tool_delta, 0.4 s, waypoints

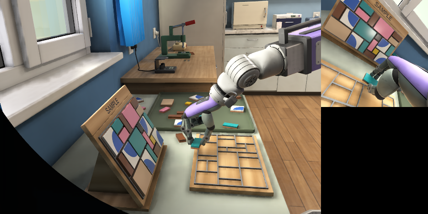R 86 364 737, -1 100 2, -94 -2 34, 18, tips 15 30 122, 23 63 123, 7 63 123, -8 28 65, -17 31 57. Base. Camera 1205, -1 33 94, 100 4 0

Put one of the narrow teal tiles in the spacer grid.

R556473513500502483485t502513496i500495499m500494498r500501498l501500501
